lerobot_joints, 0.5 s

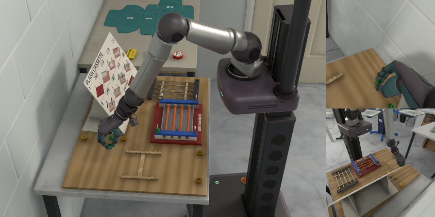R joints -22 62 -18 99 -31 -21 41, 596 97 96, 1 0 -100, 98 19 1, 5, tips 15 37 124, 24 57 126, 6 57 125, -10 42 56, -22 42 51. Torso joints 800. Base. Camera 482 1424 1345, -6 -77 -63, -100 9 -1
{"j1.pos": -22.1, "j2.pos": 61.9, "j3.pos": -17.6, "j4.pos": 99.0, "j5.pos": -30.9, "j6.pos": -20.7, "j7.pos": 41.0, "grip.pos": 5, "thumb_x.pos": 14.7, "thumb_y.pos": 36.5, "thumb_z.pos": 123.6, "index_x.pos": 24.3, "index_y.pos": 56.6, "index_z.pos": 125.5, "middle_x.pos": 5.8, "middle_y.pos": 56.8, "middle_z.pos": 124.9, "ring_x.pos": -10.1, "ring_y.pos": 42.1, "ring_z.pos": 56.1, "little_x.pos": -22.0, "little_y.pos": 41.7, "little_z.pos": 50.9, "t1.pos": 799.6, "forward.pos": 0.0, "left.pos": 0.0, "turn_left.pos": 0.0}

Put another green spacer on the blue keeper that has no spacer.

{"j1.pos": -15.8, "j2.pos": 57.7, "j3.pos": -24.5, "j4.pos": 116.7, "j5.pos": -31.2, "j6.pos": -35.1, "j7.pos": 37.9, "grip.pos": 0, "thumb_x.pos": 16.7, "thumb_y.pos": 53.4, "thumb_z.pos": 117.3, "index_x.pos": 21.8, "index_y.pos": 45.7, "index_z.pos": 121.5, "middle_x.pos": 5.6, "middle_y.pos": 49.3, "middle_z.pos": 121.3, "ring_x.pos": -10.6, "ring_y.pos": 42.6, "ring_z.pos": 55.6, "little_x.pos": -21.6, "little_y.pos": 41.7, "little_z.pos": 50.8, "t1.pos": 800.1, "forward.pos": 0.0, "left.pos": 0.0, "turn_left.pos": 0.0}
